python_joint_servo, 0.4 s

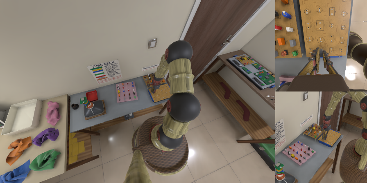R joints 14 23 40 98 0 19 70, 501 -118 69, 0 0 -100, -99 -10 0, 11. Torso joints 265. Camera 43 175 998, 47 -11 -88, -22 -97 0
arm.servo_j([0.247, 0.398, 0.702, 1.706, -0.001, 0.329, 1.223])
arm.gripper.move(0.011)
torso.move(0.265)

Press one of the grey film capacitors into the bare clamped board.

arm.servo_j([0.249, 0.407, 0.707, 1.702, 0.011, 0.322, 1.207])
arm.gripper.move(0.000)
